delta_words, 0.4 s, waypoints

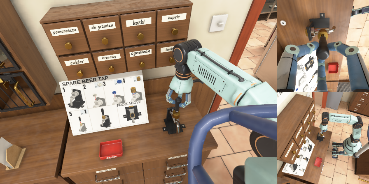R 146 534 477, 0 100 0, -41 0 -91, 21, tips 0 -18 146, 14 12 145, -19 6 145. Base. Camera 746, -4 69 72, 100 6 0

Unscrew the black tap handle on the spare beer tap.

R left 1 up 1 ccw 40 close 15t500520489i481479484m529495485
